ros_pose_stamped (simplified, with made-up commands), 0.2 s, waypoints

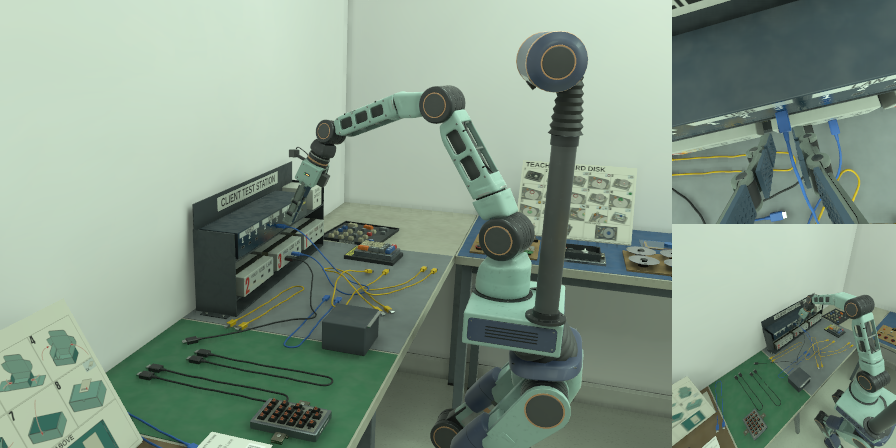R 661 -144 1019, 43 3 -90, 4 -100 -1, 24. Base. Camera -80 1624 1536, 31 -91 -27, -95 -33 2
pose: {position: {x: 0.6606, y: -0.1444, z: 1.0194}, orientation: {x: -0.976, y: -0.016, z: -0.218, w: 0.010}}
gripper: {position: 0.0237}
base: {forward: 0.0000, left: 0.0000, turn_left: 0.000}

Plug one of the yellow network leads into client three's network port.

pose: {position: {x: 0.6286, y: -0.1407, z: 1.0334}, orientation: {x: -0.973, y: -0.084, z: -0.214, w: 0.028}}
gripper: {position: 0.0198}
base: {forward: 0.0003, left: 0.0000, turn_left: 0.000}
